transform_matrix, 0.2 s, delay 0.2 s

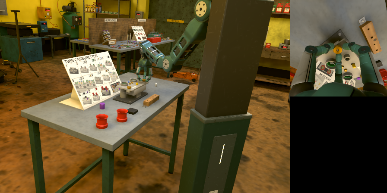R 584 89 110, 0 0 -100, -91 42 0, 27, tips 0 -23 152, 18 10 152, -19 11 152. Base. Camera -829 619 545, 87 -34 -35, -33 -94 7
matrix: -0.416 -0.909 -0.005 0.584 -0.909 0.416 -0.002 0.089 0.003 0.004 -1.000 0.110; gripper: 0.027; thumb: 0.000 -0.023 0.152; index: 0.018 0.010 0.152; middle: -0.019 0.011 0.152
base: 0.000 0.000 0.000

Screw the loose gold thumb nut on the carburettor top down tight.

matrix: 0.046 -0.999 0.001 0.585 -0.999 -0.046 -0.004 0.088 0.004 0.000 -1.000 0.110; gripper: 0.030; index: 0.020 0.012 0.152
